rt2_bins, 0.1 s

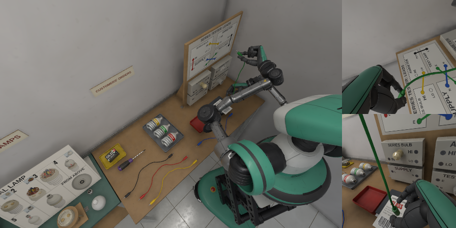R 502 -83 150, -37 60 -70, 85 52 0, 17, tips 15 25 125, 15 69 125, 6 44 74, -10 40 66, -21 39 60. L 513 -53 499, 82 53 -22, -56 80 -19, 1, tips 15 -35 124, 16 -57 126, 7 -45 62, -10 -43 56, -22 -42 51. Base. Camera -44 505 1053, 53 -15 -84, -34 -94 -4

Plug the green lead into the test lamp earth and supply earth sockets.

0 127 127 128 133 116 127 230 128 130 128 128 126 128 128 128 128 128 128 128 128 128 128 128 128 128 128 128 128 255 128 128 128 128 128 128 128 128 128 128 128 128 128 128 128 128 128 128
